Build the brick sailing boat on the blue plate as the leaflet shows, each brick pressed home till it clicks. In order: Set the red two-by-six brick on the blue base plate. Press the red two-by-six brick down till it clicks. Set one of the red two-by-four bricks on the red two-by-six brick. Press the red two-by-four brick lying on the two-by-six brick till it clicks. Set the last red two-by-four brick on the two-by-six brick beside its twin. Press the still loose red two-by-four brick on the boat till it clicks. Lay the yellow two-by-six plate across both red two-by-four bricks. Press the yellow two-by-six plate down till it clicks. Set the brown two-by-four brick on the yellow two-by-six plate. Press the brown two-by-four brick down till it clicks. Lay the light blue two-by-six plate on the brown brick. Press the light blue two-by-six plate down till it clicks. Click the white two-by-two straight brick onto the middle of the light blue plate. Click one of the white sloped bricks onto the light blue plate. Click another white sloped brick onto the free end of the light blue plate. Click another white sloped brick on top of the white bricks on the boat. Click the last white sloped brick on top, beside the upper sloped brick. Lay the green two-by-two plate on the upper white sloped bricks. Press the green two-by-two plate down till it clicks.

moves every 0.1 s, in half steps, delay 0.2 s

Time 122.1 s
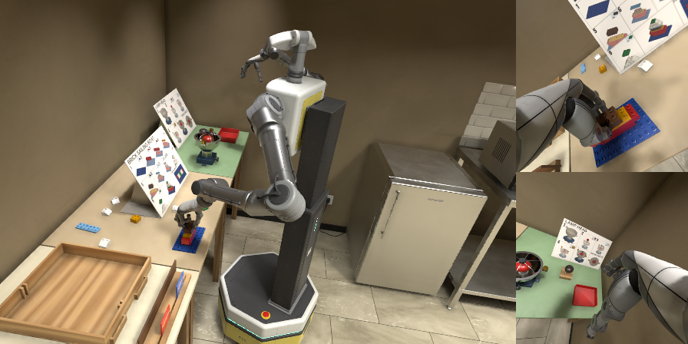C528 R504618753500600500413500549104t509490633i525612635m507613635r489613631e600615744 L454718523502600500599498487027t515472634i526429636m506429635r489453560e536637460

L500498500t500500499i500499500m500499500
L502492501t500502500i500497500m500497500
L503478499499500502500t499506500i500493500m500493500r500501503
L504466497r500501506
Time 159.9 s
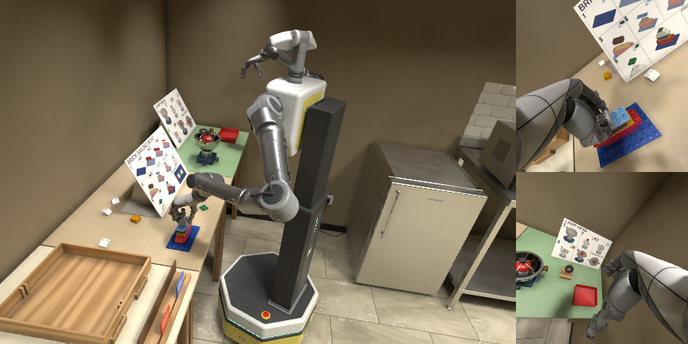C528 R504618753500600500413500549104t509490633i525612635m507613635r489613631e600615744 L448712525499600501599501488025t515471633i526430635m507429635r489453560e531637460

Lt504466487
L502510496t501482495i499509498m499509497
L501504498t500499500i501500500m499500500
L501500498500500500500t500501500i500499500m500499500
L501500498i500499500
L501498498t500500499i500499500m500499500
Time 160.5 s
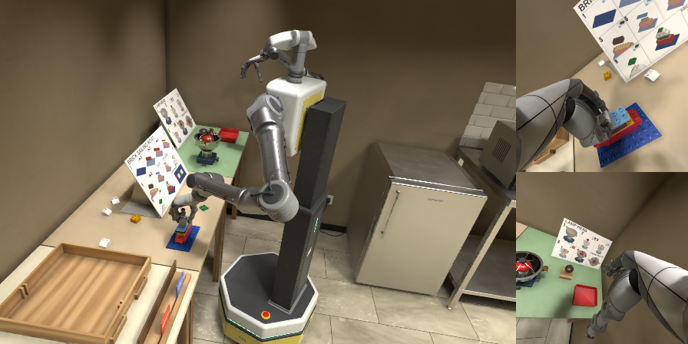C528 R504618753500600500413500549104t509490633i525612635m507613635r489613631e600615744 L448712525499600501599501488029t515473634i526428635m507428635r489453560e531637459

L503496499i500499500m500499500
L500486496t499504500i500495500m500495500
L496472491t499507500i500492500m500492500r500502505
L488456487t498509501i500489500m500489500
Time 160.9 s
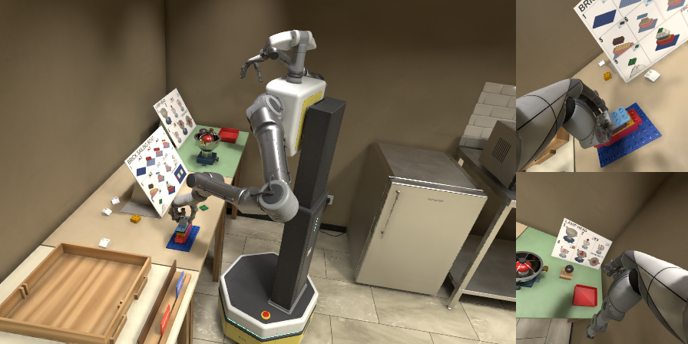C528 R504618753500600500413500549104t509490633i525612635m507613635r489613631e600615744 L448712525499600501599501488031t515474633i526427635m507427635r489453560e531637459

L486444484500504500500t498510500i500489500m500489500r500501506
L479436498497512501500t498510500i500489500m500489500r500501506
L468438528495522502500t499509500i500491500m500491500r500501505
L459444555495530502500r500501504
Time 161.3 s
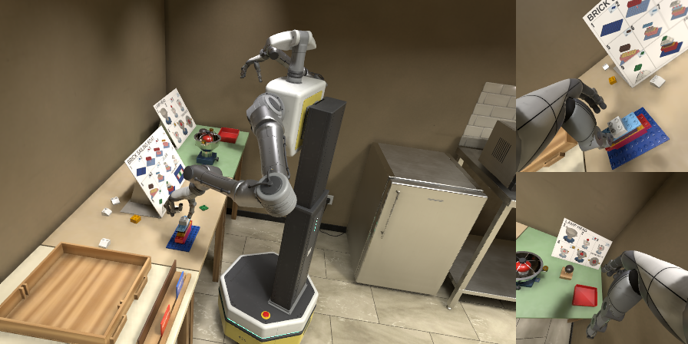C528 R504618753500600500413500549104t509490633i525612635m507613635r489613631e600615744 L445700523499600500599501484057t513486634i526413635m507413635r489455567e526626455

L454450569495534502500
L455454576495534502500e379478508
L456456578495534502500e379482517
L457458577496534503500e383476523
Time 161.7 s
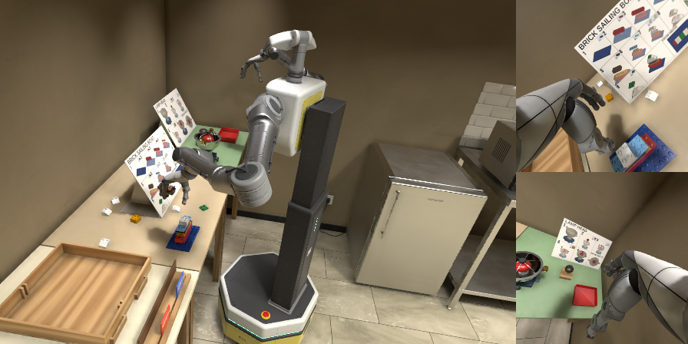C528 R503618753500600500413500549104t509490633i525612635m507613635r489613631e600615744 L436690536497600496593501462068t512492634i526407635m507407635r489456571e503620454

L457460577496534503500e387476528
L459464571496532503500e399480532
L465468565496530503500e414486533
L471474553499524502500e436494528
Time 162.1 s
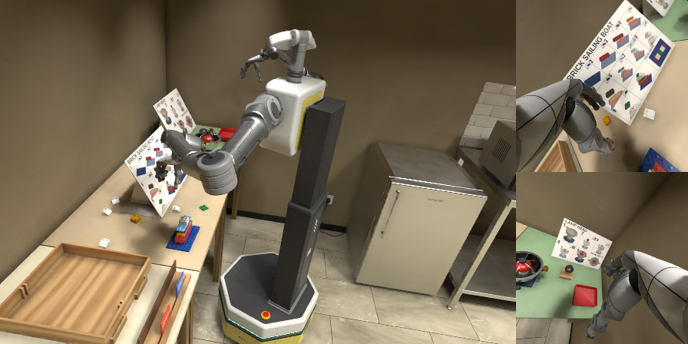C528 R504618753500600500413500549104t509490633i525612635m507613635r489613631e601615744 L426682552494600493581501441068t512492634i526407635m507407635r489456571e479615460

L478478543501520503500e453502526
L486484529502512501500
L495492513502506501500
hold
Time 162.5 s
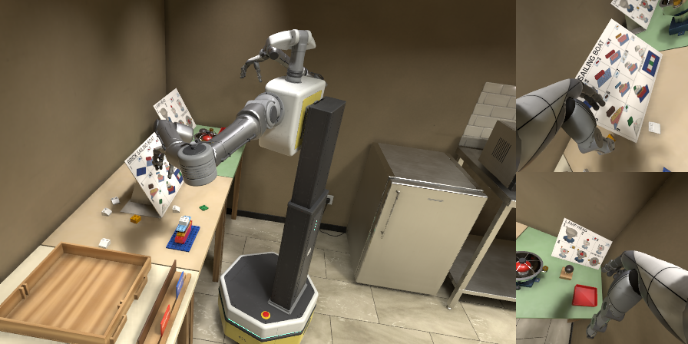C528 R504618753500600500413500549104t509490633i525612635m507613635r489613631e601615744 L421677561492599492572500430068t512492634i526407635m507407635r489456571e468615465

hold
L501498498500500500500
hold
hold
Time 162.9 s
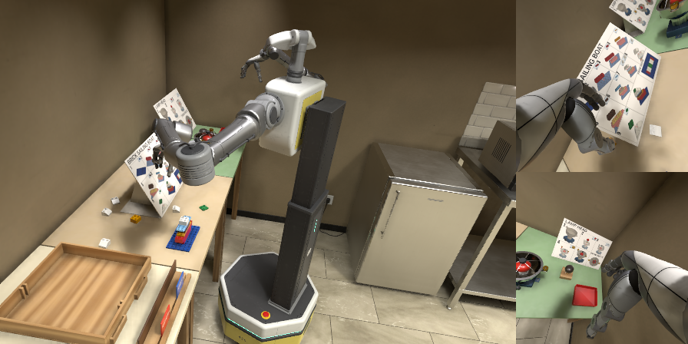C528 R504618753500600500413500549104t509490633i525612635m507613635r489613631e601615744 L421677561492599493571501430068t512492634i526407635m507407635r489456571e468615465

R503494499 L503496499
R503482499e497484501 L503484499e499488502
R503468499e498468499 L501468498e499472502
R504452497e500452500 L501454498e499456502
